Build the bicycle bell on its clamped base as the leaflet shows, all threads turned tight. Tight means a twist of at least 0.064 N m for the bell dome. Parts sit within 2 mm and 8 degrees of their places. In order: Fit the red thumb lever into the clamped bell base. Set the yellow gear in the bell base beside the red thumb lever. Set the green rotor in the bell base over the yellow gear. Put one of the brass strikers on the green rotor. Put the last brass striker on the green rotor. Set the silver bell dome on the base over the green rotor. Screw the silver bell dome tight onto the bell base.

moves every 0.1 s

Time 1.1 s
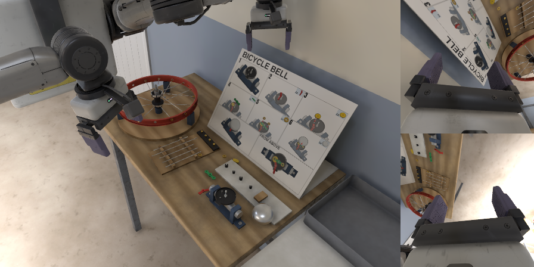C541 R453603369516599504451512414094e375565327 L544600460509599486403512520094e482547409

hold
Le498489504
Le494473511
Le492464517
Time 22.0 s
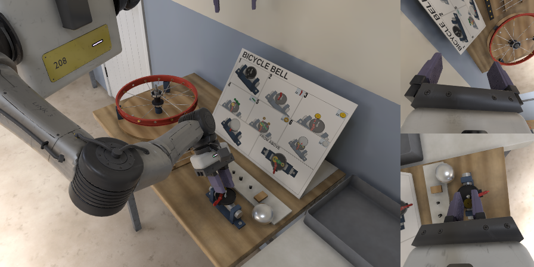C541 R510661381539577449420500440019e455597337 L520580481510599486401512513094e465480454

R499503501
R500503501
R500505500
R500505500
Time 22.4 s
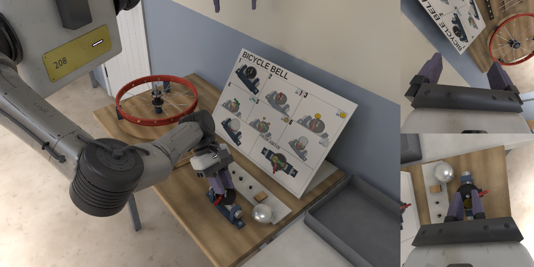C541 R510662381539577449420500440019e455598337 L521580481510599486401512513094e465480454

hold
R500500500
hold
hold
R500500500500500500506
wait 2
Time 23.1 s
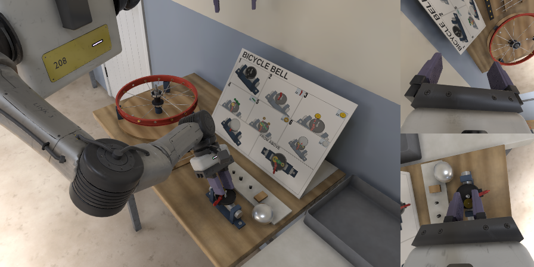C541 R510663381539577449420500440021e455599337 L520580481510599486401512513094e465480454

hold
R499498503
R498495508501500501500
R496497518503499502497
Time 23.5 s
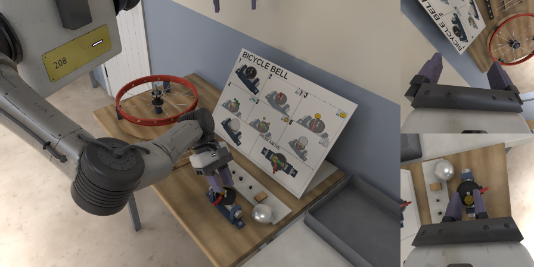C541 R509661383538578450420500440025e456598338 L520580481510599486401512513094e465480454

R494504529505499504500
R491511537507499506500
R491514539509498507500
R492515535508498507500
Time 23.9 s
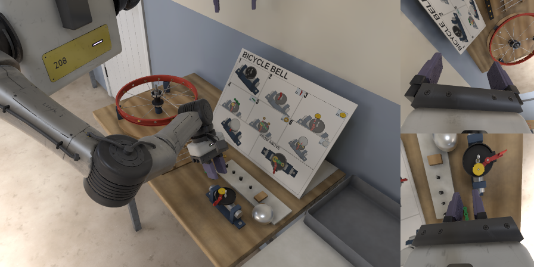C541 R506666399532586460422500438022e457603345 L520580481510599487401512513094e465480454

R493515530507499505497
R494514523505499503500
R496514515503499502500
R498511509
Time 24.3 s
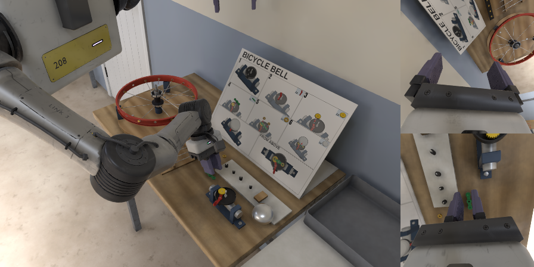C541 R503672408528590466423500437019e457609352 L520580481510599487401512513094e465480454

R499505503501500501500
R500501500
R500500499500500500497
R500500500500500500497
hold
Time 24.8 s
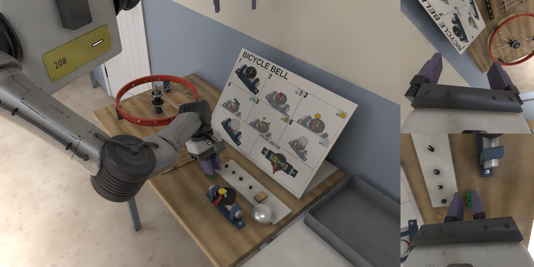C541 R503673408528590466423500437019e457610353 L520580481510599486401512513094e465480454

R500500500500500500497
R500500500500500500497
hold
hold
R500507500
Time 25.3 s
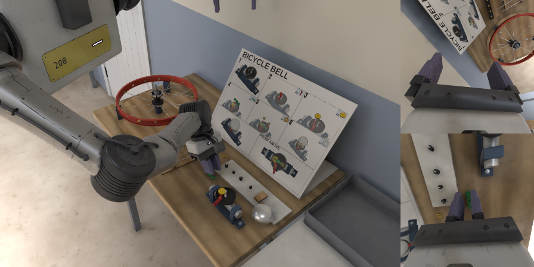C541 R503673409527590466423500437016e457610353 L520580481510599486401512513094e465480454

R500513500
R499513500
R499510500e500501502
R500505500
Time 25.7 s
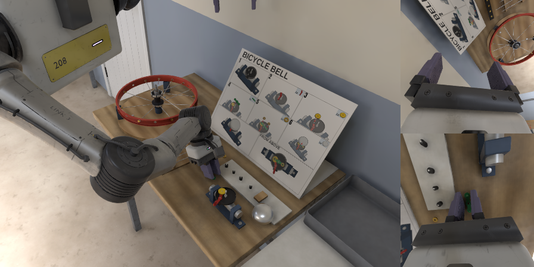C541 R503678408527590466423500437016e457611354 L520580481510599486401512513094e465480454

R501501500
hold
R500500500500500500497
hold
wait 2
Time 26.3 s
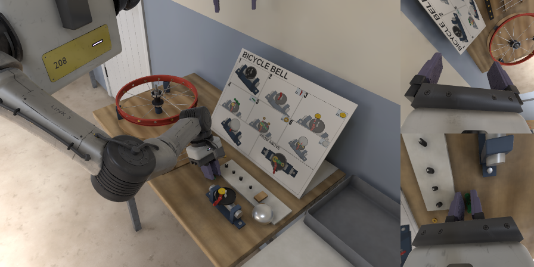C541 R503678408527590466423500437016e457611354 L520580481510599486401512513094e465480454

hold
R500500500500500500497
hold
R500500500500500500497
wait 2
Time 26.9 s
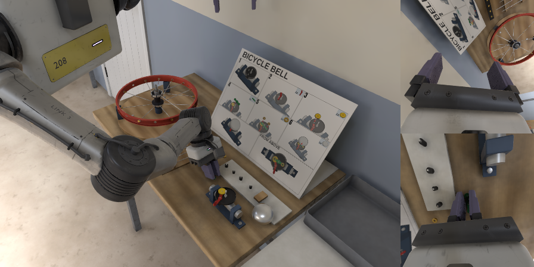C541 R503678409527590466423500437011e457611354 L520580481510599486401512513094e465480454

R500494500
R500483500
R500471499
R501460496
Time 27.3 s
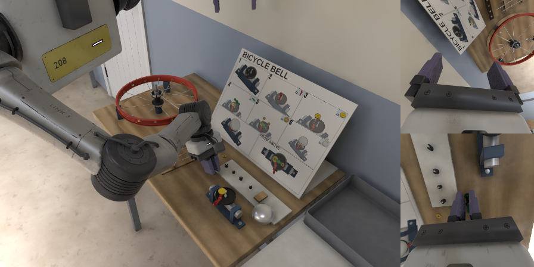C541 R503671409528590466423500437011e458608352 L520580481510599486401512513094e465480454

R504457488500501500500
R508461475
R511472464500501500500
R512485457500502500500
